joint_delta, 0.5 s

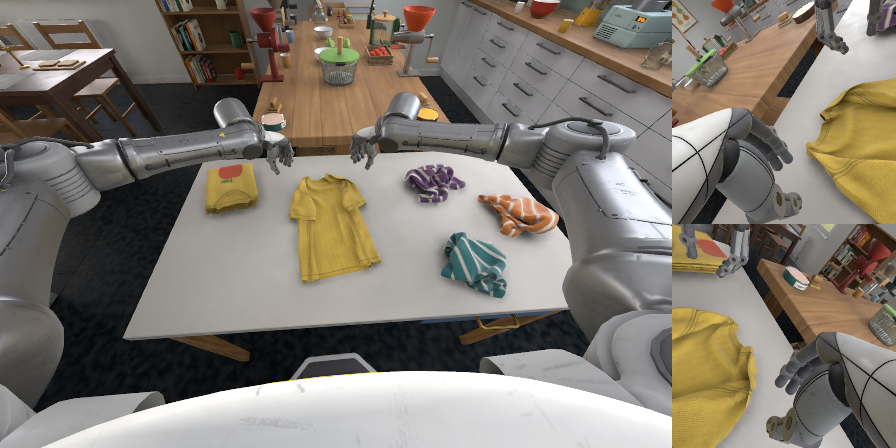R joints 70 50 -76 92 64 -47 32, 755 -151 921, -1 -1 -100, 84 55 -2, 35, tips 14 25 134, 25 77 136, 7 77 135, -11 77 131. L joints 72 47 -77 91 64 -47 33, 755 122 921, -1 2 -100, -82 57 2, 36, tips 14 -25 134, 24 -77 136, 7 -77 135, -12 -77 132. Torso joints 721. Base. Camera 131 -7 1411, 60 -5 -80, -9 -100 0

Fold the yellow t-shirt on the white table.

R485529509535495515492500t500500500i500500500m500499500r500500500 L486527509536493513496501t500500500i500500500m500500500r500500500 B500500500
